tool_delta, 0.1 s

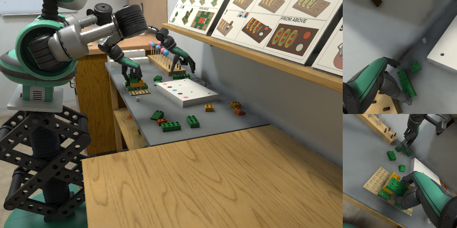R -196 407 1321, 1 100 0, 93 -1 36, 11, tips 17 33 123, 22 62 125, 6 57 122, -10 43 55, -22 42 50. L 54 404 1493, -1 100 -1, -100 -1 -5, 96, tips 15 12 123, 24 -106 124, 6 -106 125, -10 -41 66, -21 -39 60. Base. Camera 1267, -1 40 91, 100 1 0

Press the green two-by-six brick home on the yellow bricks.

R500500499500500500489t501531486i498481493m500491495r500500500l501499501 L500500501t500500500m500500500r500500500l500500500 B500500500
